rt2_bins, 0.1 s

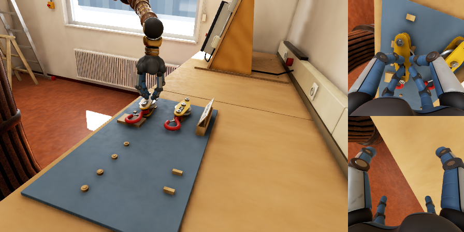R 353 -670 1252, 1 -1 -100, 17 -99 1, 195, tips 0 -110 179, 109 0 179, 0 109 179, -109 0 179. L 560 267 1043, 0 -5 -100, 64 77 -4, 25, tips 0 24 176, 21 2 175, -4 -20 174, -23 0 176. Base. Camera 770 -603 1416, -9 88 -47, 99 15 8

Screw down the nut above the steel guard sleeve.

0 128 128 128 128 128 128 0 128 128 128 128 128 128 128 128 128 128 128 128 128 128 128 128 128 128 225 128 127 128 126 128 128 128 128 128 129 128 128 128 128 128
